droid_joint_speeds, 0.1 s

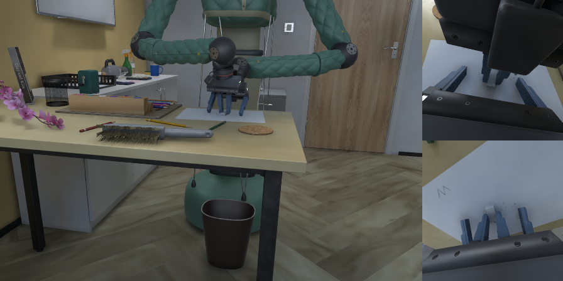R joints 33 16 -59 87 48 -99 66, 638 42 759, -24 4 -97, -18 -98 1, 16. L joints 17 32 -63 107 -13 -60 64, 634 42 756, 73 -14 -67, -18 -98 0, 109. Torso joints 858. Base. Camera 1739 190 958, -95 -17 -27, -18 98 2

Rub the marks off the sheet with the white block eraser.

[0.02, 0.00, 0.02, 0.06, 0.02, -0.06, 0.03, 1.00, 0.04, 0.05, 0.04, 0.21, 0.12, -0.16, -0.09, 0.00, 0.002, 0.000, 0.000, 0.00]
